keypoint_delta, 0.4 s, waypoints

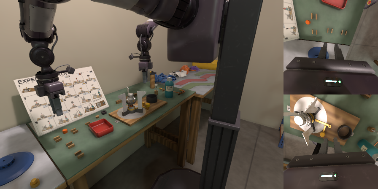R 13 249 873, -1 100 0, 26 0 96, 17. L -335 252 498, 0 100 0, 78 0 -63, 22. Base. Camera 434, -1 36 93, 100 4 0

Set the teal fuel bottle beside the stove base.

R513503534491501467513500533 L500500499 B500500500
